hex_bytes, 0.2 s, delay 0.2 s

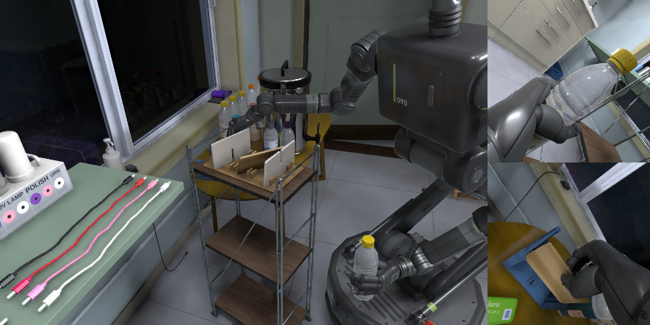R -67 682 1332, -9 96 26, -99 -10 4, 0, tips 18 43 121, 21 59 124, 4 56 122, -10 41 66, -22 39 59. L 269 805 717, -95 1 32, 32 3 95, 27, tips 16 -21 124, 24 -75 128, 4 -51 115, -12 -51 117, -28 -91 108. Base. Camera 1278, -3 51 86, 100 6 0

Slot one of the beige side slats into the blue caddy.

8207F78A0800800800FFF800800800800800800800800800800800800800800800800800800800800800DFE800800800800800800800800800800800800800800800800800800
